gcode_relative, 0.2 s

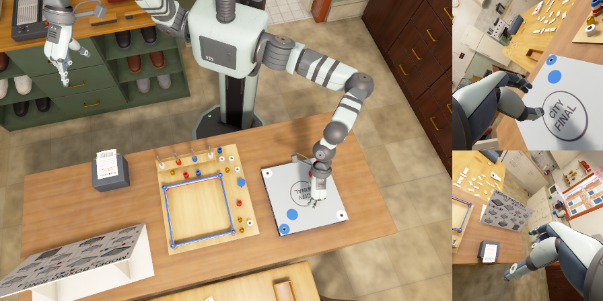R 520 -216 534, 0 0 -100, 100 0 0, 61, tips 13 -11 103, 13 89 104, 5 36 63, -8 34 55. L 467 494 114, -1 1 -100, -92 -40 0, 44, tips 12 -11 105, 20 -67 105, 5 -68 105, -8 -34 55. Base. Camera 829 333 1137, -37 -16 -92, -38 92 -1

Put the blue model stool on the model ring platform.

T1 G91 G1 X-0.3 Y0.0 Z0.2 A0.0 B0.0 C0.0 S61.1
T2 G91 G1 X44.5 Y-14.3 Z-5.4 A-0.1 B-0.1 C-2.4 S44.2
